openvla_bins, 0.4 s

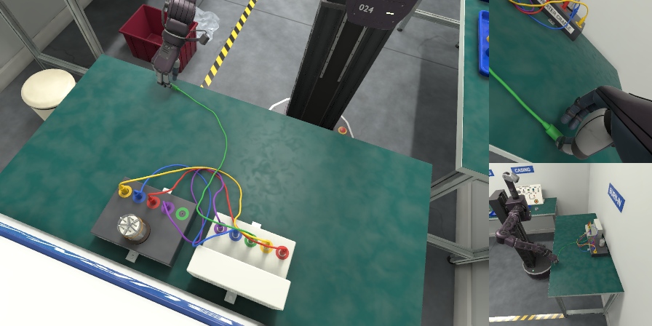R -225 -253 870, -11 41 91, -51 76 -40, 17, tips 12 25 104, 20 54 106, 5 54 105, -8 34 55, -18 33 50. Base. Camera 713, 6 -44 -90

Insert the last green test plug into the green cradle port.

128 134 140 128 129 130 54 128 128 128 128 128 128 128 128 128 128 128 128 128 128 128 128 128 128
